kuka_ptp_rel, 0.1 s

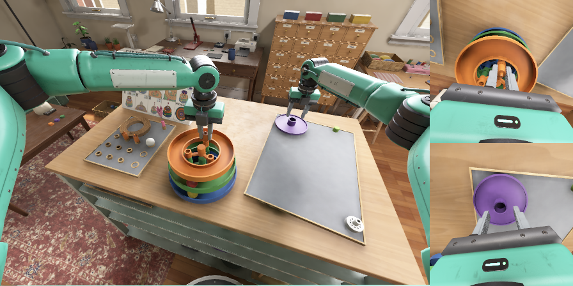R joints 90 32 -98 47 -84 84 -154, 788 -368 83, 1 1 -100, -20 -98 -1, 54. L joints 105 21 -102 97 102 -82 64, 564 30 162, 0 1 -100, -18 -98 -1, 17. Torso joints 628. Base. Camera 135 -1 561, 70 0 -71, 0 -100 0

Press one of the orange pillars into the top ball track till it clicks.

R: PTP_REL {A1 0.01, A2 -0.06, A3 0.00, A4 -0.12, A5 0.01, A6 0.04, A7 -0.06}
L: PTP_REL {A1 -0.01, A2 -0.02, A3 0.01, A4 -0.10, A5 0.03, A6 -0.03, A7 -0.08}
L: GRIP(0.3)
